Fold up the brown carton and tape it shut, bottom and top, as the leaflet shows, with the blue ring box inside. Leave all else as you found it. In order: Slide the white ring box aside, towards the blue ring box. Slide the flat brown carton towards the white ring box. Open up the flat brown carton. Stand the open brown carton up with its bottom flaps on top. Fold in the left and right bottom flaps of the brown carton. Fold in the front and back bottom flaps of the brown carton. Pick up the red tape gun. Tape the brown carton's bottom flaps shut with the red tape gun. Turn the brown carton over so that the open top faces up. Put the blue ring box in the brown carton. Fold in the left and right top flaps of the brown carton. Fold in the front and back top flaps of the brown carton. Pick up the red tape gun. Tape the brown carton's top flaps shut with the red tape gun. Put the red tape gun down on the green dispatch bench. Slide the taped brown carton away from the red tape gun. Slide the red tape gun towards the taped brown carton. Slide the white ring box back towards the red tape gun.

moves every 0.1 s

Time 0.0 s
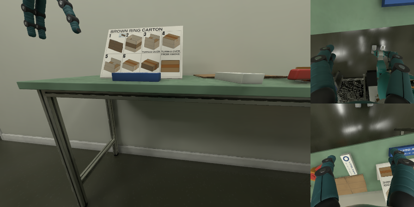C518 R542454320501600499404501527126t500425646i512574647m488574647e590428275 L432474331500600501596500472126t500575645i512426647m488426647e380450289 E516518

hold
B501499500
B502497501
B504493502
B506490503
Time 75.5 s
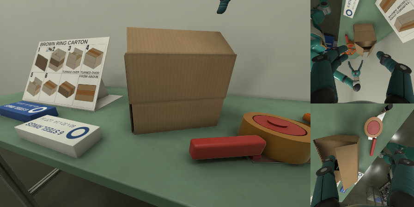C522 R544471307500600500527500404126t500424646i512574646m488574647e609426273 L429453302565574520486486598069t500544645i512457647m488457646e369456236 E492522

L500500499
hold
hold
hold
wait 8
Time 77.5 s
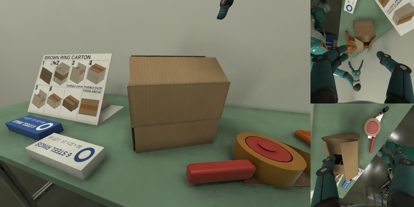C522 R544476306500600500527500404126t500424646i512574646m488574647e607442273 L429458301565573520486486598069t500544645i512457647m488457646e373460232 E492522

R500506503e498509506
hold
hold
L500499499500500500500
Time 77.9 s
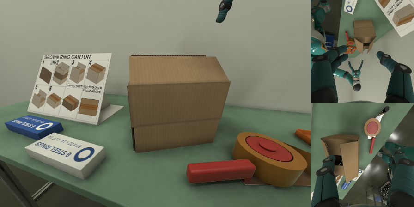C522 R544476306500600500527500404126t500424646i512574646m488574647e606444275 L429458301565574520486486598069t500544645i512457647m488457646e373460233 E492522

B499503497
B496509488
B492517476
L498499497 B489524466
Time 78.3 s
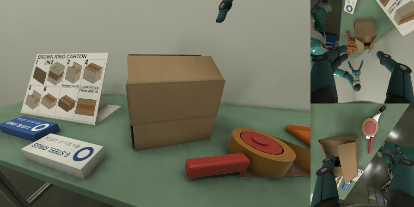C522 R544476306500600500527500404126t500424646i512574646m488574647e606444277 L429458301565574519486487598069t500544645i512457647m488457646e374460232 E492522

B487529460
B487530459
B488528461
B490524467
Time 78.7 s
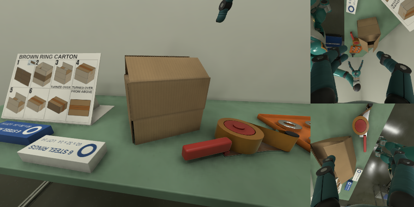C522 R544476306500600500527500404126t500424646i512574646m488574647e607444277 L429458301565573519486486598069t500544645i512457647m488457646e374460232 E492522

B493517476
B496508488
hold
hold
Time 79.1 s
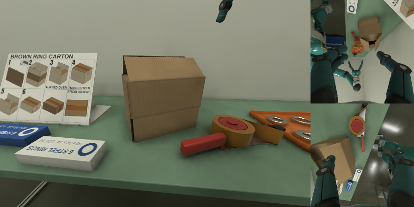C522 R544476306500600500527500404126t500424646i512574646m488574647e606444275 L429458301565573519486486598069t500544645i512457647m488457646e373460233 E492522

hold
hold
hold
hold
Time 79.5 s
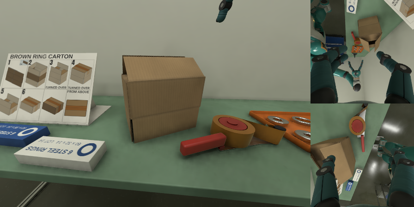C522 R544476306500600500527500404126t500424646i512574646m488574647e606444275 L429458301565573520486486598069t500544645i512457647m488457646e374460233 E492522

hold
hold
hold
R500503500t500501500i500499500m500499500
R500519500t500510500i500490500m500491500e506500496
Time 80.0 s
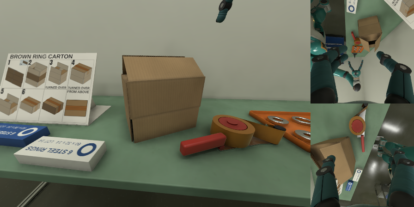C522 R544476306500600500527500404126t500424646i512574646m488574647e606444275 L429458301565574520486486598069t500544645i512457647m488457646e373460233 E492522

R500538500t500512500i500488500m500488500e509505495
R500546500t500510499i500488500m500489500
R500547501t500508499i500489500m500489500
R499549501t500507500i500488500m500489500
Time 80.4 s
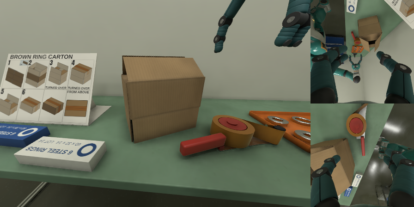C522 R544495306500600500527500404104t500438646i512559647m488560647e610449274 L429458301565574520486486598069t500544645i512457647m488457646e373460233 E492522

R499548501t500506500i500488500m500489500
R500548501t500506500i500490500m500489500
R500544500t500507500i500495500m500496500
R500527500t500508500i500497500m500496500
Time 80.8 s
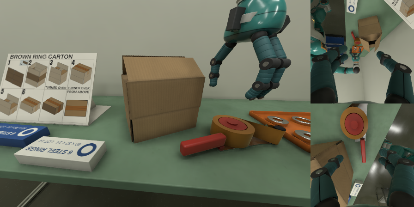C522 R544513307500600500527500404086t500445646i512548647m488548647e612458275 L429458301565574520486486598069t500544645i512457647m488457646e373460233 E492522

R500509500t500501500i500499500m500500499
Rt500506500i500491499m500491499
Rt500501500i500499500m500499500
Rt500504500i500498500m500497500
